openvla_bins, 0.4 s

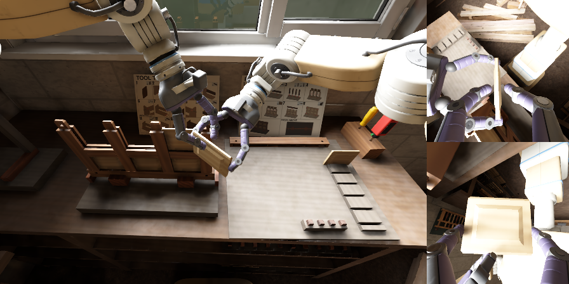R -2 20 432, -60 80 0, 76 56 -34, 108, tips 0 -63 146, 0 62 146. L -14 -8 400, 43 80 42, -64 60 -48, 21, tips 0 19 146, 0 -18 147. Base. Head 0 46. Camera 668, 0 -69 -72

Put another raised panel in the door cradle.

128 128 128 128 128 128 188 128 128 128 128 128 128 131 134 131 128 128 128 9 128 123 128 128 133 128 128 128 128 128 128
